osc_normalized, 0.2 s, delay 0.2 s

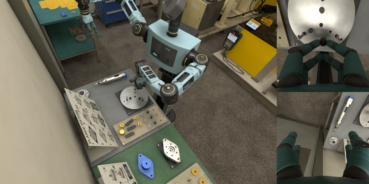R 328 -494 396, 0 0 -100, 0 100 0, 112, tips 19 -66 131, 19 66 131, -19 66 131, -19 -66 131. L 252 -57 106, -1 1 -100, -21 -98 -1, 10, tips 19 14 130, 19 -12 130, -19 -6 128, -19 6 128. Base. Camera 845 428 1079, -45 -38 -81, -69 72 5

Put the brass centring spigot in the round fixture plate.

[0.001, 0.002, 0.001, 0.000, 0.000, 0.000, -1.00, 0.000, 0.000, 0.000, 0.000, 0.000, 0.000, 0.000, 0.000, 0.000, 0.000, 0.000, 0.000, -0.003, -0.001, -0.135, 0.000, 0.000, 0.000, 1.00, 0.000, 0.000, 0.000, 0.000, 0.000, 0.000, 0.000, 0.000, 0.000, 0.000, 0.000, 0.000, 0.000, 0.000, 0.000]
